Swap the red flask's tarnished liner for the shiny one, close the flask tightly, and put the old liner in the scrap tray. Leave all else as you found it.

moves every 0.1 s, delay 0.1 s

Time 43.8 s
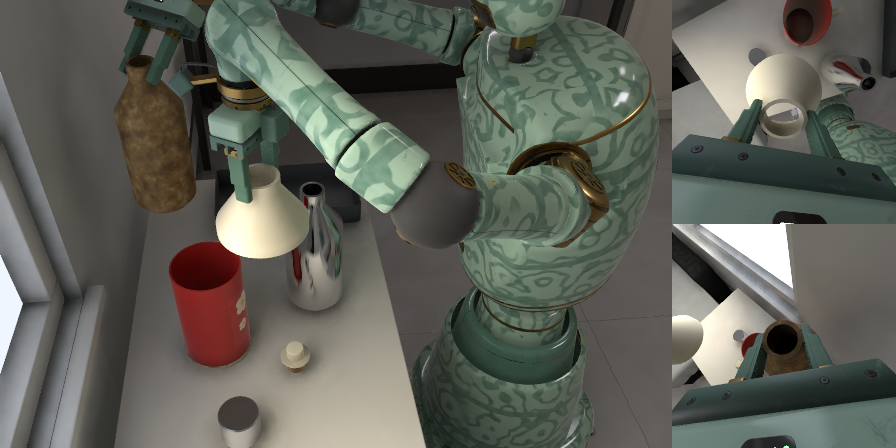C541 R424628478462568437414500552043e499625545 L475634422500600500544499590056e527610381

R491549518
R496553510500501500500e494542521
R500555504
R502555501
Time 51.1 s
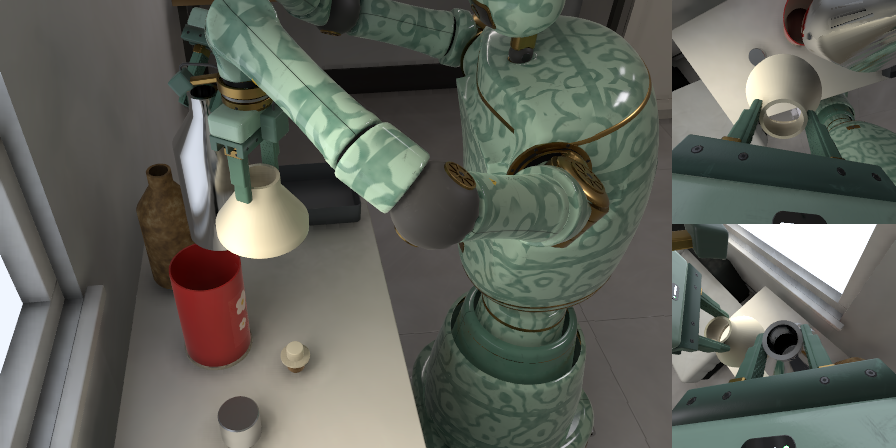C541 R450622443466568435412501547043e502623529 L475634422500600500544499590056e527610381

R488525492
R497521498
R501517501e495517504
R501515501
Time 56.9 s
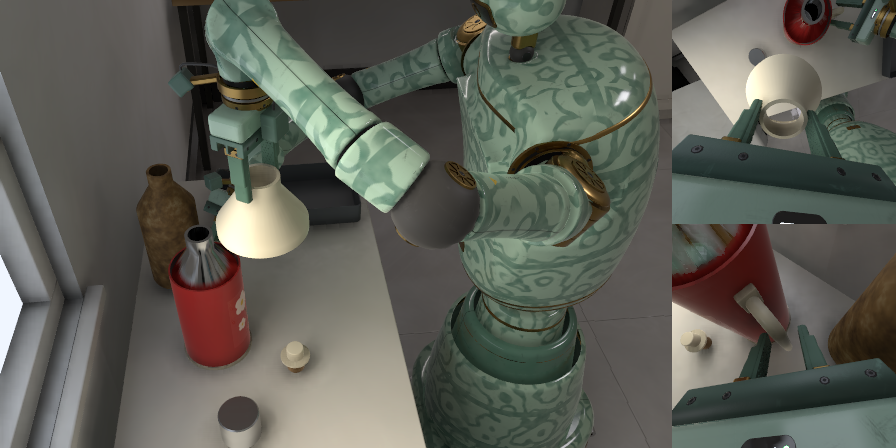C541 R445715465464572441415500552034e506681558 L475634422500600501544499590056e527610381

L471510520
L460514528
L458515529
L458517528
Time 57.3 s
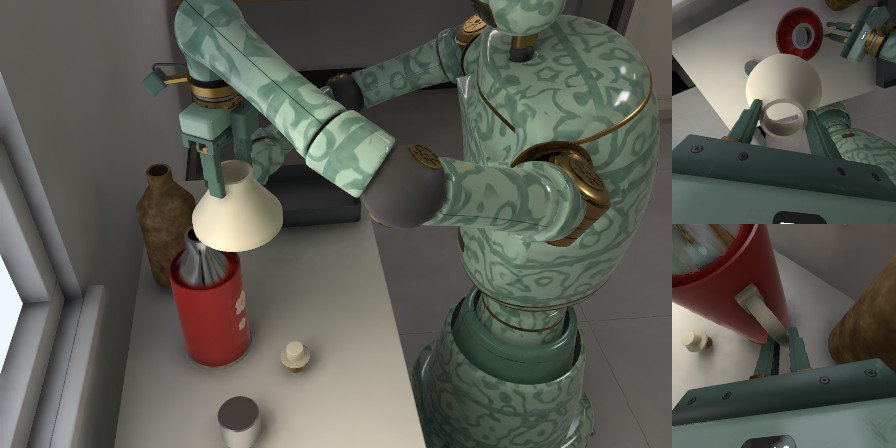C541 R445715465464572441414500552013e506681558 L461639432502600501544499590056e517612394

L459519527
L462524526
L467528523499500502500
L479531515
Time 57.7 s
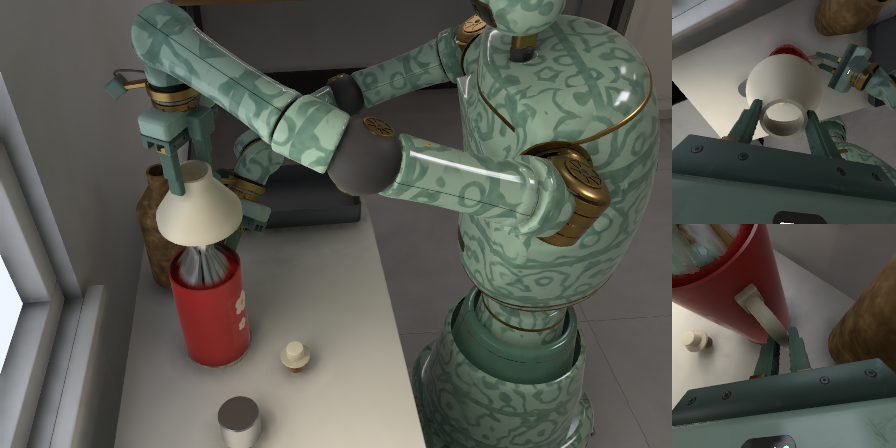C541 R445715465464572441414500552013e506681558 L445651444501600500544500590056e508617413

L491532507
L498531501
L500527500501500500500
L501516501
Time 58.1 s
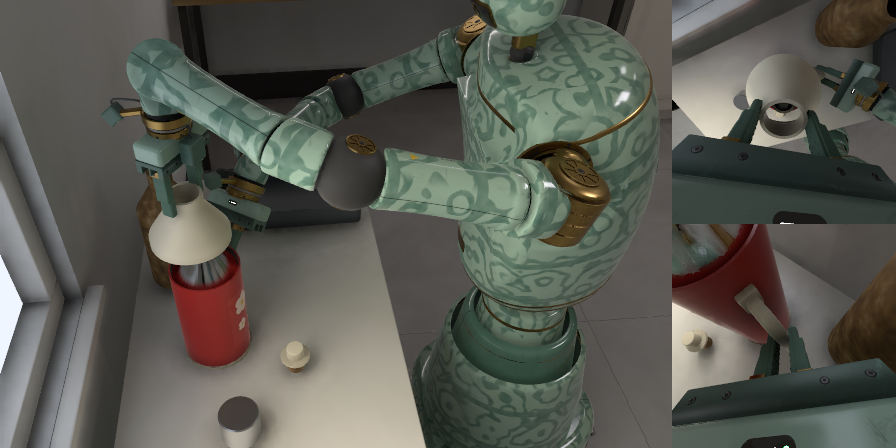C541 R445715466464572441414500552013e506681558 L443662444500600500544500590056e506625412

L501506500
hold
hold
L504505499
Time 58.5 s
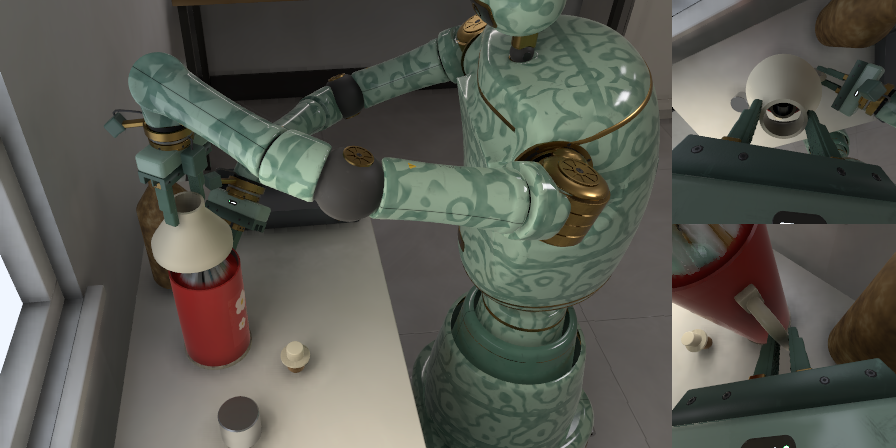C541 R445715466464572441414500552013e506681558 L443664444500600501544499590056e505626411

L508511498
L509514498
L507514499499500500500
L504514500
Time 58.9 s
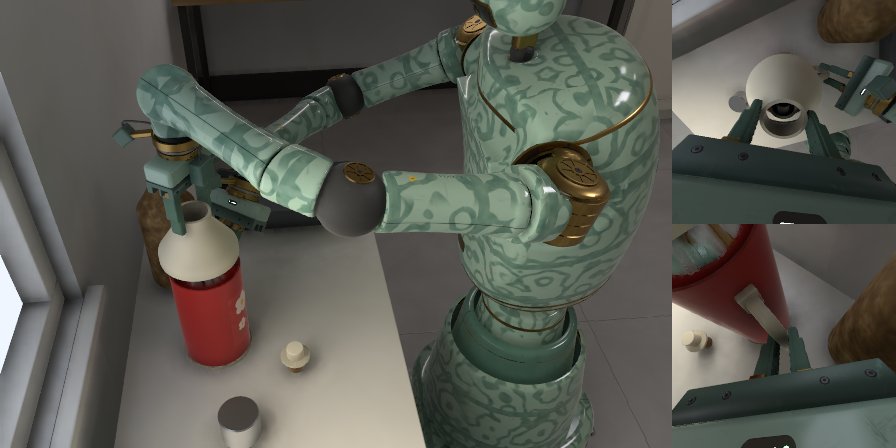C541 R445715466464572441415500552013e506681558 L446670444500600500544500590056e506630405

L502513500
L502511500
L501509500
L501508500
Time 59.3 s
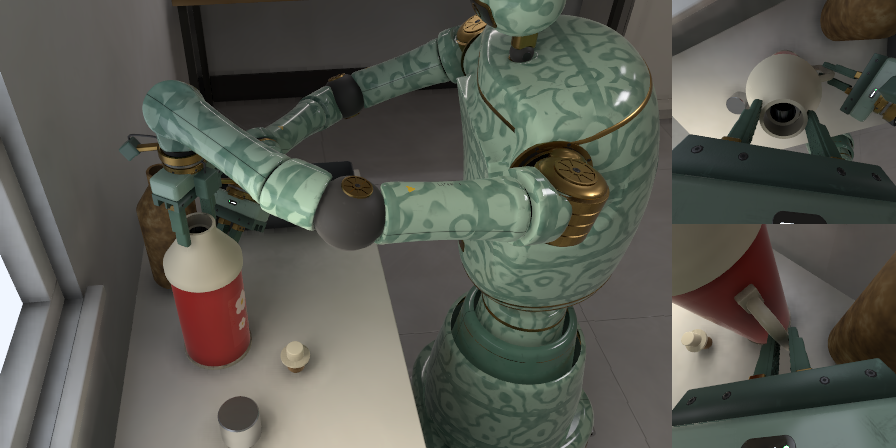C541 R445715466464572441415500552013e506681558 L446675443500600500544500590056e506633404

L501508500
L500505500
hold
hold
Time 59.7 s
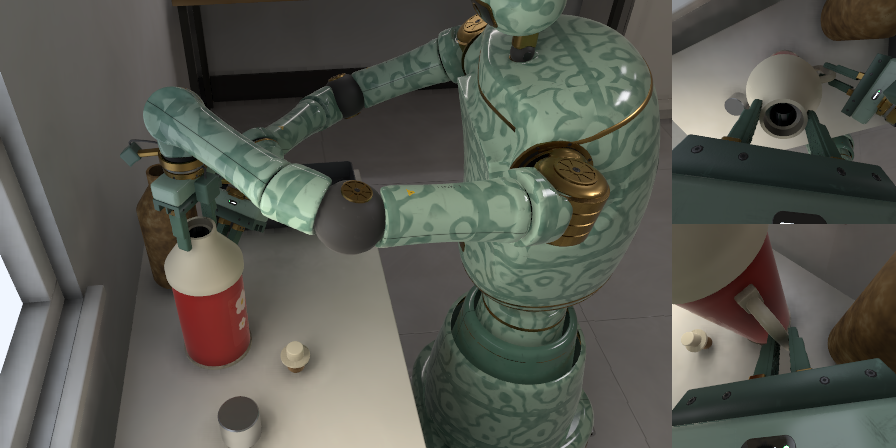C541 R445715466464572441415500552013e506681558 L446676443500600500544500590056e506634404

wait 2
L501504501500504501500
L501504500500524500500
L501504500500546500500
L501504499500557499500
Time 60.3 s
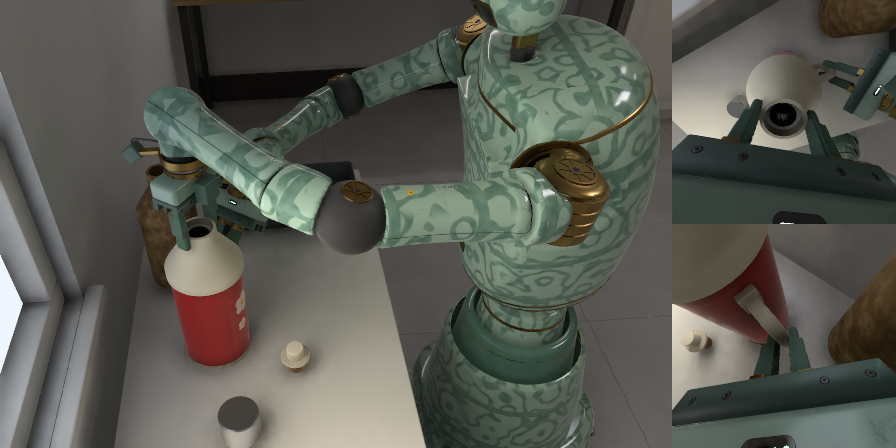C541 R445715466464572441415500552013e506681558 L446676443500600500563500578056e506633403

L501504499500559499500
L501504498500559499500
L501504498500559499500
L500504498500559499500
